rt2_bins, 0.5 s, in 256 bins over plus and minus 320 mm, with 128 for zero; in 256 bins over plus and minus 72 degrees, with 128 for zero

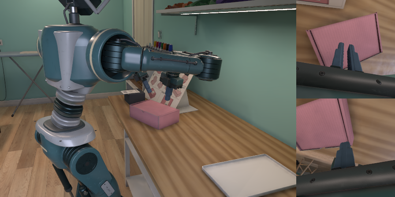R 430 -132 165, 0 20 -98, -4 -98 -20, 0. L 476 47 155, 23 -41 -88, -50 -83 25, 10. Base. Camera -436 -874 530, 67 68 -31, 72 -70 1

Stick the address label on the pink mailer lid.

0 128 128 128 128 128 128 254 128 143 133 142 86 88 212 128 128 128
